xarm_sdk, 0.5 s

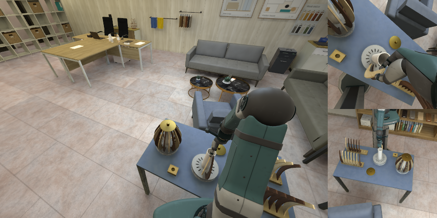R 404 -148 1095, -48 36 -80, 64 -48 -60, 4, tips 15 32 124, 15 61 125, 5 41 63. Base. Camera 24 168 1820, 75 -4 -66, -6 -100 0
arm.set_servo_cartesian([404.0, -148.2, 1095.3, -143.1, 0.0, 53.3])
arm.set_gripper_position(36)
arm.move_thumb(15.5, 31.9, 124.2)
arm.move_index(15.4, 61.3, 125.5)
arm.move_middle(5.3, 40.6, 63.3)
base.move(0.0, 0.0, 0.0)

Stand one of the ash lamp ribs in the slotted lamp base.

arm.set_servo_cartesian([405.4, -148.2, 1089.0, -143.1, 0.0, 52.8])
arm.set_gripper_position(0)
arm.move_thumb(16.5, 45.2, 120.3)
arm.move_index(17.5, 48.3, 121.4)
arm.move_middle(5.4, 41.1, 63.3)
